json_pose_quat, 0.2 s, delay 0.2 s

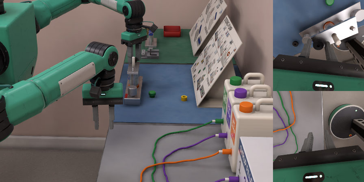R 449 -317 156, 0 1 -100, -100 -9 0, 31. L 509 308 136, 0 -1 -100, -61 -79 0, 37. Base. Camera 589 -1461 760, -4 92 -40, 100 4 0
{"right": {"position": [0.449, -0.317, 0.156], "rotation": [0.005, -0.738, 0.675, 0.003], "gripper": 0.031}, "left": {"position": [0.509, 0.308, 0.136], "rotation": [0.002, 0.947, -0.322, 0.002], "gripper": 0.037}, "base": [0.000, 0.000, 0.000]}

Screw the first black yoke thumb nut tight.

{"left": {"position": [0.508, 0.309, 0.136], "rotation": [0.002, 0.999, -0.049, 0.002], "gripper": 0.042}}
